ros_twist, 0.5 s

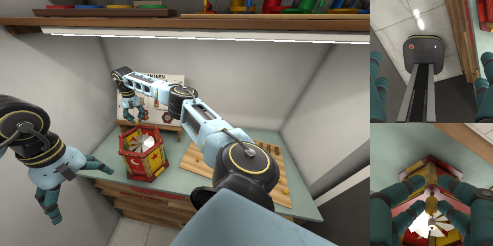R 595 -426 1036, -2 -1 -100, -63 -78 2, 14, tips 18 -15 131, 19 15 131, -19 15 131, -19 -15 131. L 403 -81 1115, 0 0 -100, 0 -100 0, 112, tips 19 66 131, 19 -66 131, -19 -66 131, -19 66 131. Base. Head -60 39. Camera 98 -76 1459, 39 -67 -63, -86 -50 0

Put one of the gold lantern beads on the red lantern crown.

right_twist: {linear: {x: -0.002, y: -0.001, z: -0.026}, angular: {x: 0.04, y: -0.03, z: 0.00}}
right_gripper: {position: 0.014}
right_thumb: {thumb_x: 0.000, thumb_y: 0.000, thumb_z: 0.000}
right_index: {index_x: 0.000, index_y: 0.000, index_z: 0.000}
right_middle: {middle_x: 0.000, middle_y: 0.000, middle_z: 0.000}
right_ring: {ring_x: 0.000, ring_y: 0.000, ring_z: 0.000}
left_twist: {linear: {x: 0.000, y: 0.000, z: 0.000}, angular: {x: 0.00, y: 0.00, z: 0.00}}
left_gripper: {position: 0.112}
left_thumb: {thumb_x: 0.000, thumb_y: 0.000, thumb_z: 0.000}
left_index: {index_x: 0.000, index_y: 0.000, index_z: 0.000}
left_middle: {middle_x: 0.000, middle_y: 0.000, middle_z: 0.000}
left_ring: {ring_x: 0.000, ring_y: 0.000, ring_z: 0.000}
cmd_vel: {linear: {x: 0.000, y: 0.000}, angular: {z: 0.000}}
head: {pan: 0.00, tilt: 0.00}
